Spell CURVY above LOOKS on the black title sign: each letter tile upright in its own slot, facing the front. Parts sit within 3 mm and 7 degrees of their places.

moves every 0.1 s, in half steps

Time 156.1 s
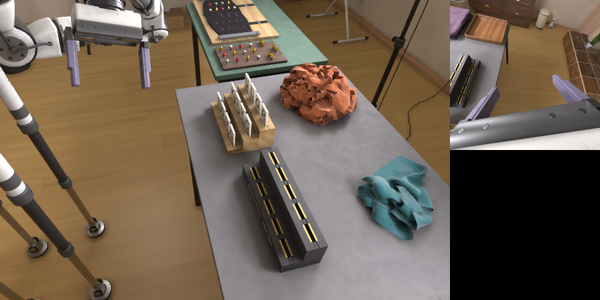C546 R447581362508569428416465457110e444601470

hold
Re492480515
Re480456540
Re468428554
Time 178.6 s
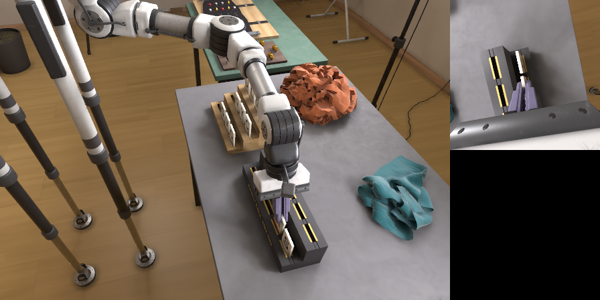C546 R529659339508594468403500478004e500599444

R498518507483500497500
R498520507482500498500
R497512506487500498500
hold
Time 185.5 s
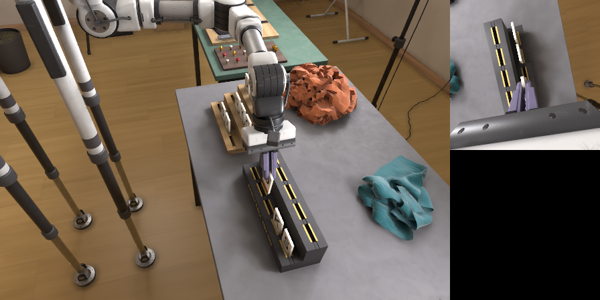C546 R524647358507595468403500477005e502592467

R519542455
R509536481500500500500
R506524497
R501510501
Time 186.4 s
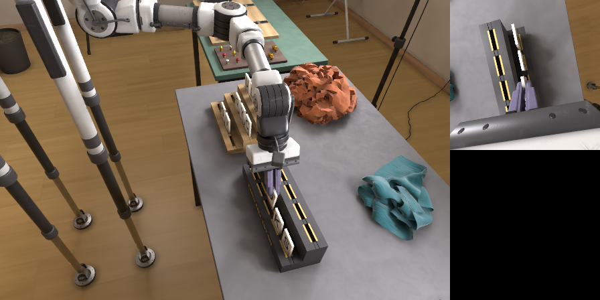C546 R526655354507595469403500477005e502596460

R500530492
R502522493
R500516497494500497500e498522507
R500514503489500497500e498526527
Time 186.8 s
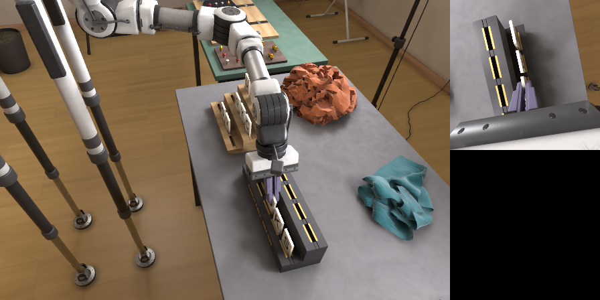C546 R526659353508594467403500477005e501599459

R498518507483500497500
R498518507483500497500
R497514506489500497500
hold
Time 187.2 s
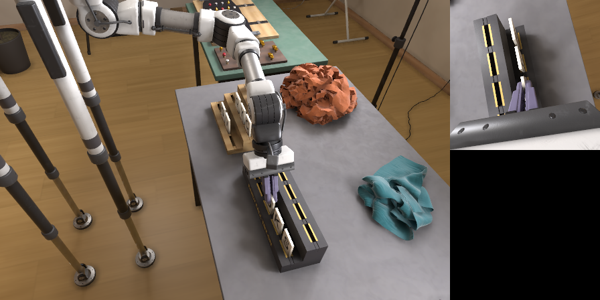C546 R526661354510590458403500477005e501604467

hold
hold
R500502500501500501512
hold
hold
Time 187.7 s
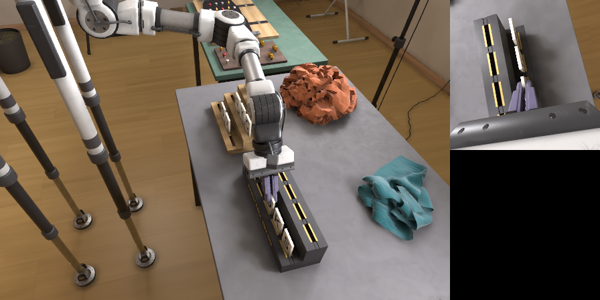C546 R526661354510590458403500477007e501604467

R500502500500500500500
R500500500
hold
R500490500
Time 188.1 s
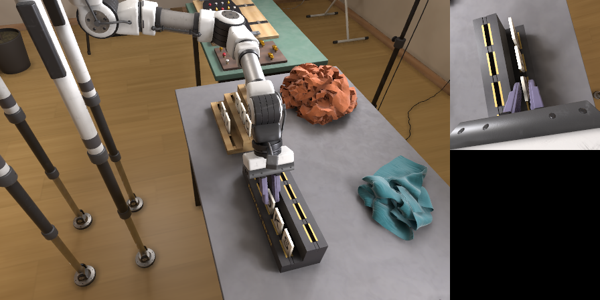C546 R526662354510590458403500477017e501604467

R500476500
R500454508
R501432521
R501420545500500500505
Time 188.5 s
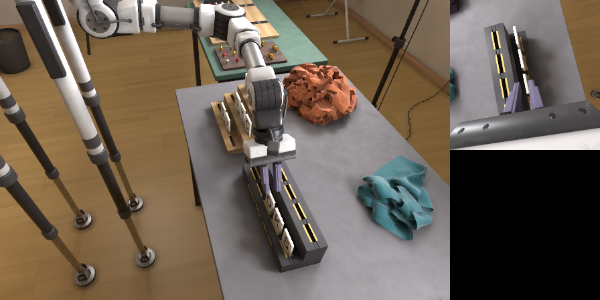C546 R526651357510590458403500477017e501600469

R500426571
R501438589
R500450600
R499460605
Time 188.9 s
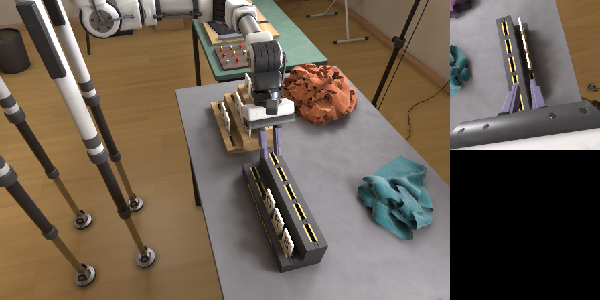C546 R526640373510590458403500477022e499594485

R500466609
R500472609
R500476612
R500476609499500501500
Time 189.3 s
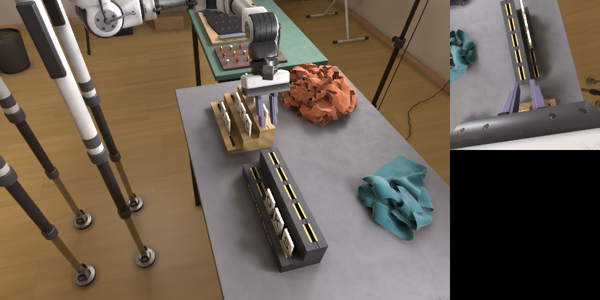C546 R526633398511590458403501477022e491592504

R500476609e446510586
R499480610
R500484612
R500492612
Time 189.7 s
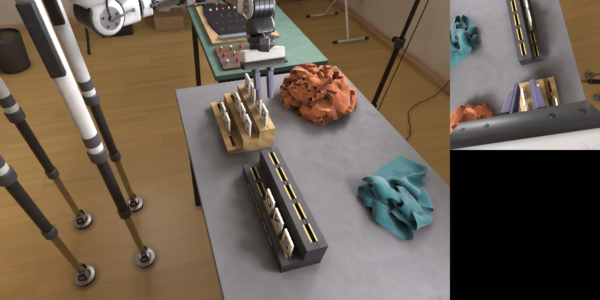C546 R526629420511590457403500477022e480593522

R500502612
R500522598
R500542574
R500550544
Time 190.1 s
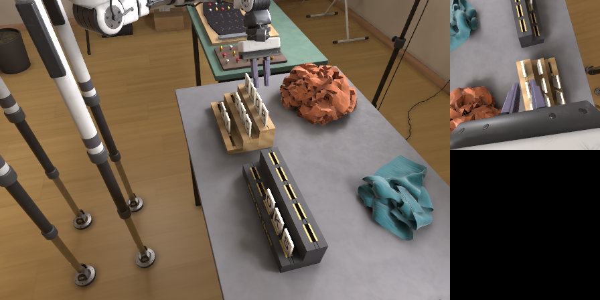C546 R525635438510590457403500477022e467598533

R499544520
R500530506
R500514500
R500504500
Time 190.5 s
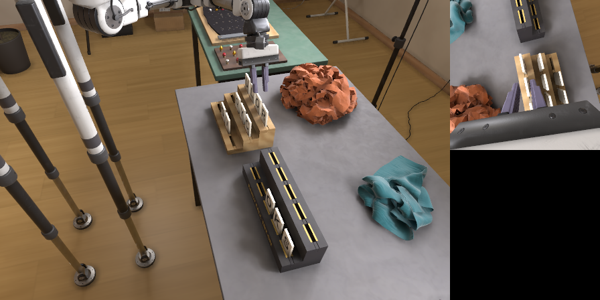C546 R525640440510590457403500477022e464601534

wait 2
R500512500
R499524501
R497536500
R497540500
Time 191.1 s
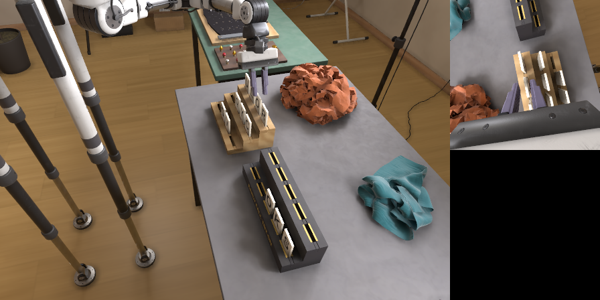C546 R525643440510590457403500477022e464603535

R499536501
R501524501
R500512500
hold
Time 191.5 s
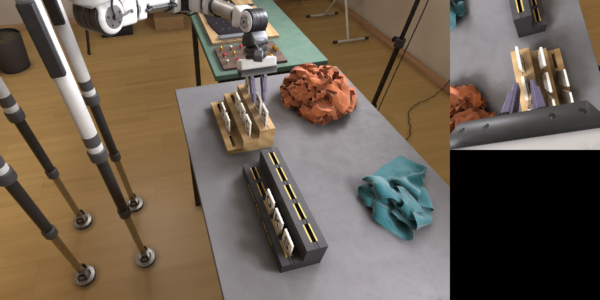C546 R525649440510590457403500477022e463606535

hold
R500500500500500500478
hold
hold
hold
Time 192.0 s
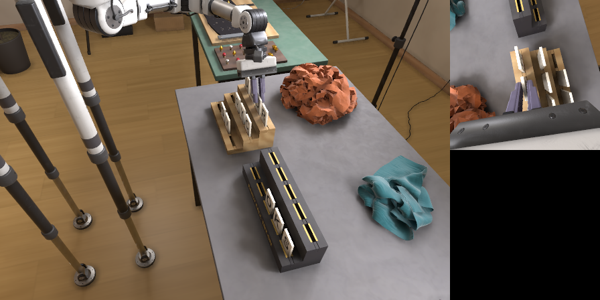C546 R525649440510590457403500477005e463606535

hold
hold
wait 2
R500484500
R501466501e506492497
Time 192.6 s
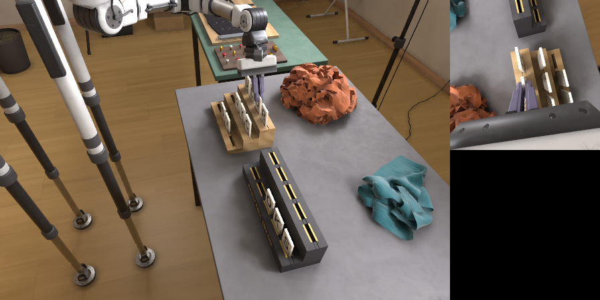C546 R525648440510590457403500477005e463605535

R501438501e507478499
R500420497e513464496
R500414489e519452494
R500426476
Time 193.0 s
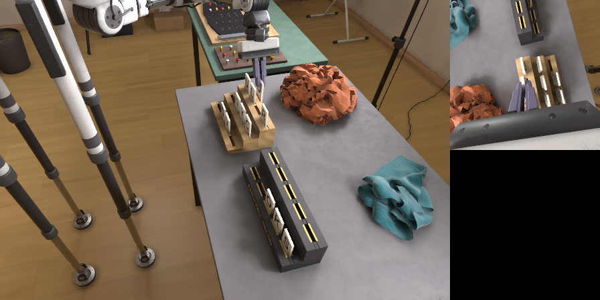C546 R525634439510590457403500477004e465599534

R498450448503500500500
R498474418504500502500
R497498397504500502500
R499512392504500502500
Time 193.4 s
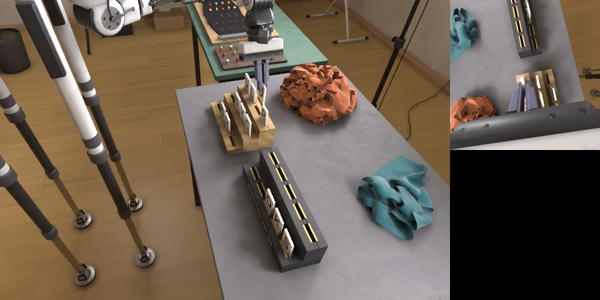C546 R525628422509591460403500477005e476592525

R496522392506500500500
R496526392506500500500
R497528394506500500500
R498530395506500500500
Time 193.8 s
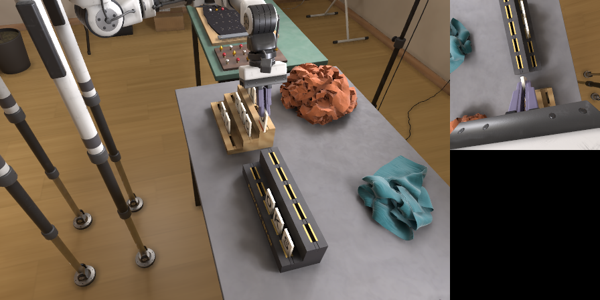C546 R524633403509593464403500477005e489589508

R496534395
R494536396503500500500
R495542401504500502500
R497548405506502500500
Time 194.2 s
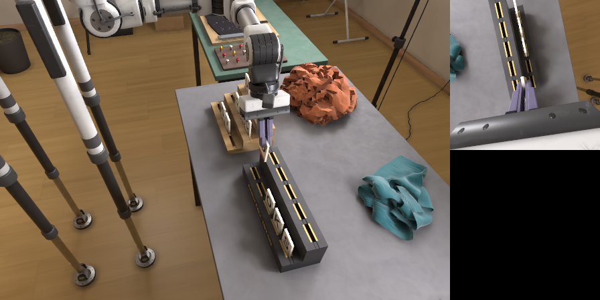C546 R523641379507594467403500477005e498589489

R497554421
R499554441501500499500
R500546467
R499536484
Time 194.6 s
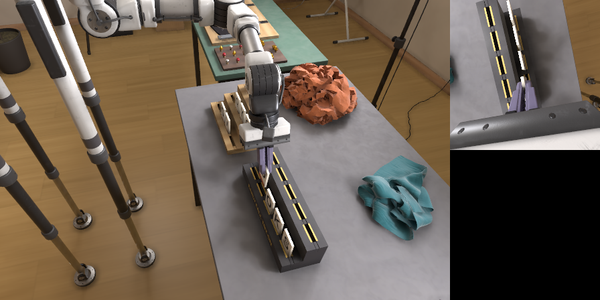C546 R523651369507595469403500477005e501593476

R499518496500500500500
R500506500
hold
hold
R501512499
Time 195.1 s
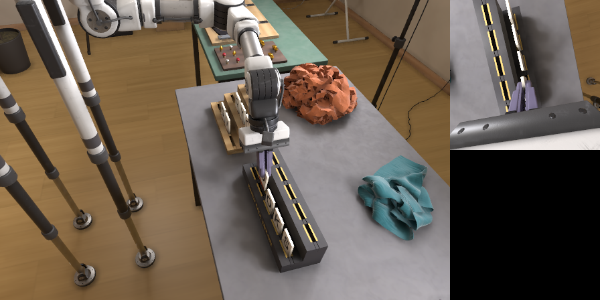C546 R523653368507595469403500477005e501595475

R502524496
R500530492
R500524492
R499516496493500498500
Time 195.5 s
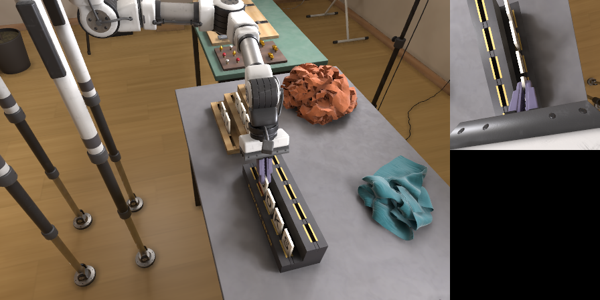C546 R523658367507595469403500477005e501597473

R500514503489500497500
R498516507483500497500
R498518507483500497500
R497512506487500498500e490528528
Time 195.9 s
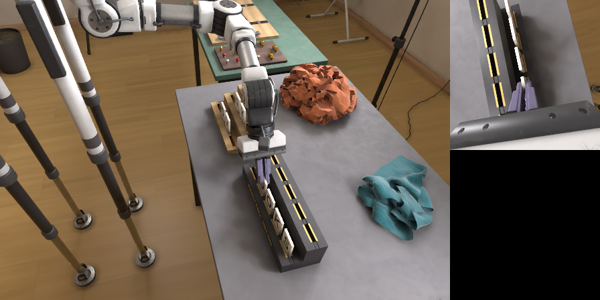C546 R523661368510591459403500477005e499602480

hold
R500502500
hold
hold
R500502500500500500512
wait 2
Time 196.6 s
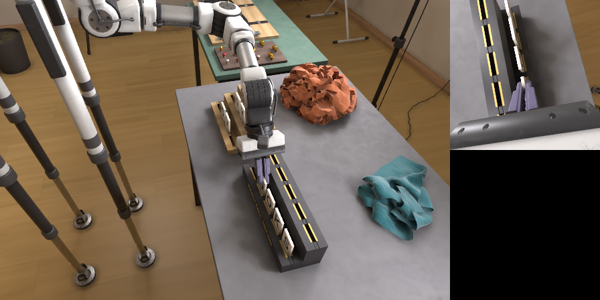C546 R523661368510590458403500477005e499604481

hold
hold
hold
R500490500
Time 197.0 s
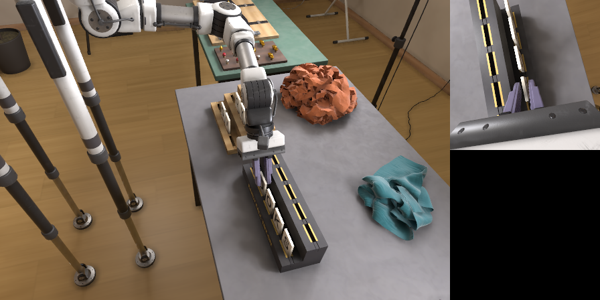C546 R522662368510590458403500477017e499604481

R500476500
R501454507
R501434521
R500424544500500500505
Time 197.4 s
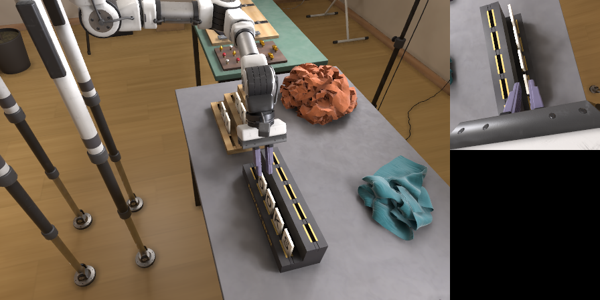C546 R523653370510590458403500477017e499599483

R499428569
R499442588
R500454600
R499464605
